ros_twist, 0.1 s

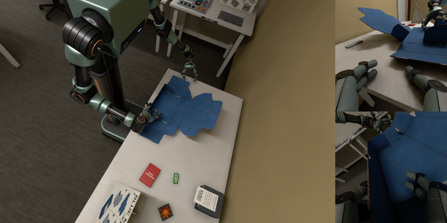R 306 -85 839, 6 84 -54, 86 -32 -40, 63, tips 0 -41 146, 12 41 146, -12 38 146. L 433 308 817, 38 -87 -31, -92 -35 -17, 60, tips 0 39 146, 12 -38 146, -12 -38 146. Base. Camera 476 -592 1753, -8 50 -86, 91 38 14

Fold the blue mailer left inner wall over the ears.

right_twist: {linear: {x: 0.003, y: 0.001, z: -0.002}, angular: {x: 0.00, y: 0.00, z: 0.00}}
right_gripper: {position: 0.075}
right_thumb: {thumb_x: 0.000, thumb_y: 0.000, thumb_z: 0.000}
right_index: {index_x: 0.000, index_y: 0.000, index_z: 0.000}
right_middle: {middle_x: 0.000, middle_y: 0.000, middle_z: 0.000}
left_twist: {linear: {x: -0.003, y: -0.048, z: 0.002}, angular: {x: 0.03, y: 0.02, z: -0.04}}
left_gripper: {position: 0.060}
left_thumb: {thumb_x: 0.000, thumb_y: 0.000, thumb_z: 0.000}
left_index: {index_x: 0.000, index_y: 0.000, index_z: 0.000}
left_middle: {middle_x: 0.000, middle_y: 0.000, middle_z: 0.000}
cmd_vel: {linear: {x: 0.000, y: 0.000}, angular: {z: 0.00}}
